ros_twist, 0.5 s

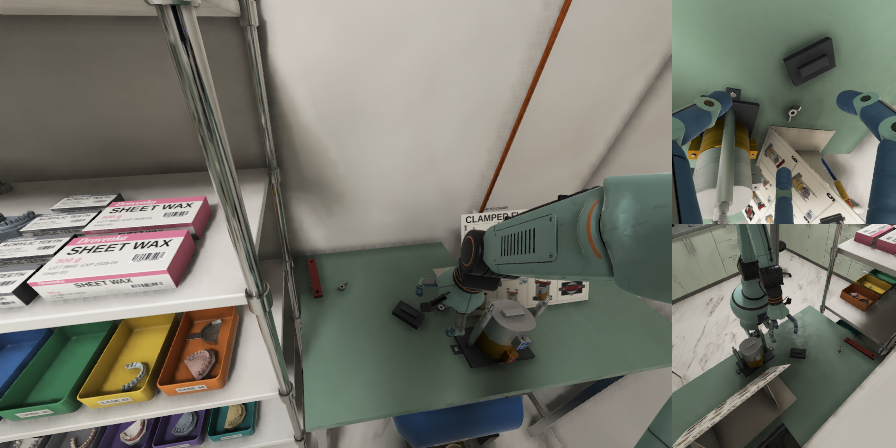R 381 -121 145, 29 -10 -95, 93 -21 30, 105, tips 0 -60 146, 53 30 147, -53 30 147. Base. Camera 58 196 663, 79 -13 -60, -16 -99 0

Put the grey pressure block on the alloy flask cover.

twist: {linear: {x: 0.131, y: 0.057, z: -0.114}, angular: {x: 0.33, y: 0.47, z: -1.08}}
gripper: {position: 0.105}
thumb: {thumb_x: 0.000, thumb_y: 0.000, thumb_z: 0.000}
index: {index_x: 0.000, index_y: 0.000, index_z: 0.000}
middle: {middle_x: 0.000, middle_y: 0.000, middle_z: 0.000}
cmd_vel: {linear: {x: 0.000, y: 0.000}, angular: {z: 0.000}}
